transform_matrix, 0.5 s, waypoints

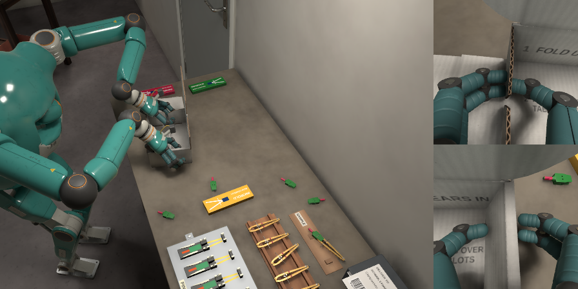R 595 -29 23, 65 5 -76, 24 -96 15, 37, tips 0 -31 129, 12 23 131, -12 23 131. L 533 174 22, 71 18 -68, 26 -96 3, 0, tips 0 10 129, 12 -5 130, -12 -5 131. Base. Camera 805 -866 986, -7 69 -72, 100 9 -1
right matrix: 0.724 0.241 0.646 0.595 0.278 -0.959 0.046 -0.029 0.631 0.146 -0.762 0.023; gripper: 0.037; thumb: 0.000 -0.031 0.129; index: 0.012 0.023 0.131; middle: -0.012 0.023 0.131
left matrix: 0.650 0.263 0.713 0.533 0.197 -0.965 0.176 0.174 0.734 0.027 -0.678 0.022; gripper: 0.000; thumb: 0.000 0.010 0.129; index: 0.012 -0.005 0.130; middle: -0.012 -0.005 0.131
base: 0.000 0.000 0.000

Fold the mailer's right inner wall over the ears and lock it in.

right matrix: 0.697 0.239 0.676 0.604 0.309 -0.951 0.018 -0.036 0.647 0.196 -0.737 0.023; gripper: 0.030; thumb: 0.000 -0.034 0.131; index: 0.012 0.014 0.131; middle: -0.012 0.014 0.131
left matrix: 0.648 0.266 0.714 0.533 0.197 -0.964 0.180 0.176 0.736 0.024 -0.677 0.014; gripper: 0.001; thumb: 0.000 -0.007 0.117; index: 0.012 0.010 0.121; middle: -0.012 0.010 0.120
